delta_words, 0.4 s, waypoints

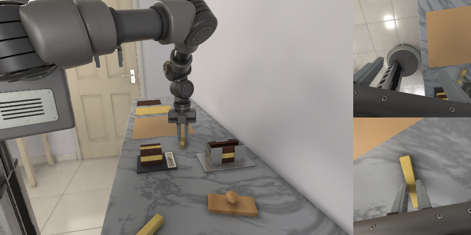R 15 328 747, 0 100 0, 100 0 -8, 16. L -329 29 973, 0 100 0, 98 0 -19, 110. Base. Camera 352, -1 30 95, 100 3 0

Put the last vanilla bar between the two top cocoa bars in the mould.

R right 3 up 41 near 3 cw 6 close 6 L right 0 B500500500
